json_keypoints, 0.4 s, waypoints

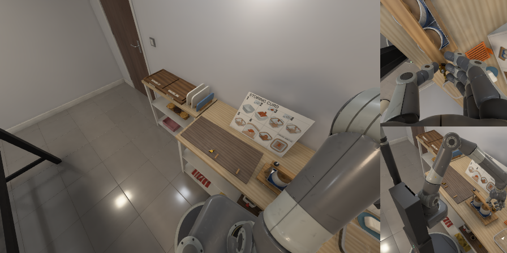R 450 -279 195, 0 0 -100, 66 -75 0, 14, tips 0 -23 176, 30 9 178, 0 14 178, -30 19 178. Base. Camera 3 198 836, 51 34 -79, 55 -83 0
{"arm": {"points": [450.4, -278.7, 315.3, 438.9, -265.9, 195.3, 461.5, -291.6, 195.3], "thumb": [0.0, -23.1, 176.0], "index": [30.3, 9.4, 178.2], "middle": [0.0, 14.4, 177.8], "ring": [-30.3, 18.8, 178.5]}, "base": [0.0, 0.0, 0.000]}

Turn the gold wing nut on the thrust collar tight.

{"arm": {"points": [452.5, -283.1, 315.5, 446.6, -270.6, 195.5, 458.1, -295.5, 195.5], "thumb": [0.0, -22.5, 175.6], "index": [30.3, 7.3, 178.2], "middle": [0.0, 7.6, 177.9], "ring": [-30.3, 18.7, 178.2]}, "base": [0.1, 0.0, 0.000]}
